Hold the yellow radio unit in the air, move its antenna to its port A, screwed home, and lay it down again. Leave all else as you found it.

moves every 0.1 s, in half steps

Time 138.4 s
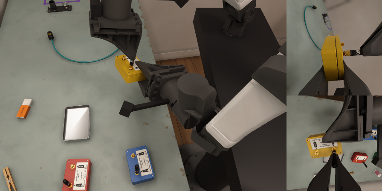C556 R495596336486595472510474404007 L495613341458517589506402521028

R500482490463706441500
R499482489463706441500
R497484489463704441500
R499484487466690444500
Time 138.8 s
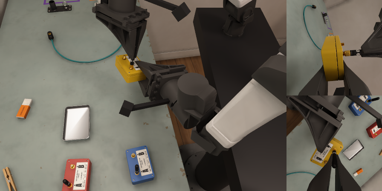C556 R496596335485595472432469433007 L495613341458516589506402521028

R500486485469668449500
R500488485473632458500
R499488487479596470515
hold
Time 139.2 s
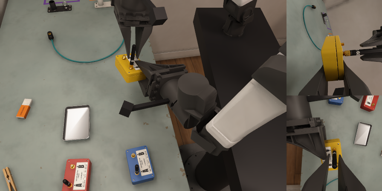C556 R496595335486595472404480480018 L495613341458516589506402520028

R499488487488538489500
hold
R498488493494506500500
R501496496502472507500
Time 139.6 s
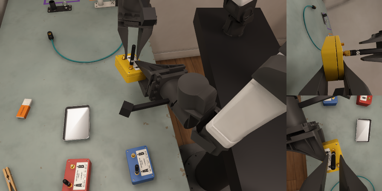C556 R495595335486595471401484495022 L495613341458516589505402520028

R500504500511434515500
R500506502519388530500
R498508501527350540500
R501514504534324548500
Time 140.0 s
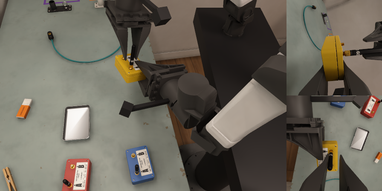C556 R494595333486595472411475461022 L495613341458516589505402520028

R508516510536306552500
R507514512535296556500
R505510512535292556500
R505510512535290556500
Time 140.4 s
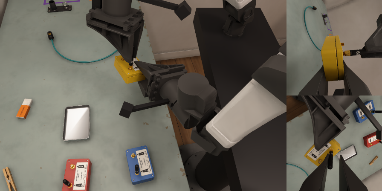C556 R495595333487595473472470409022 L494613340457516589505402520028

R503508513535288556500
R499500514534288560500
R495494513534288564500
R491492510534290564500
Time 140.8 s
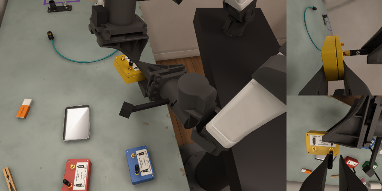C556 R497596333486596474555486418022 L494613340457516589505402520028

R486490507534290564500
R484488504534290564500
R484484504534290564500
R484480500532288564500
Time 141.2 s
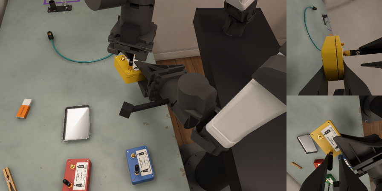C556 R497597334487596476598510486022 L494613340457516589505402520028

R483478496532290564500
R481478495529302559500
R479478495526320554500
R481480493521348547500
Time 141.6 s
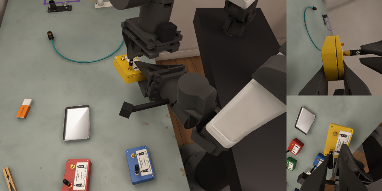C556 R496596336486596476575526560022 L494613340457516589505402520028

R482482489517378539500
R486484488511412530500
R488486491
hold
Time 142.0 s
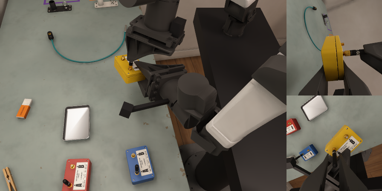C556 R495596334485596476543528586022 L494613340457516589505402520028

hold
R493488502500490508478
R495488503498494508500
hold
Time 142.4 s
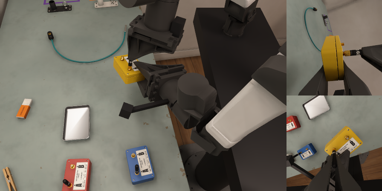C556 R495596334485596476538528588007 L494613340457516589505402520028

hold
R496488501495504503500
R500496498492544490500
R507504498486590474500
R507506498479638460500
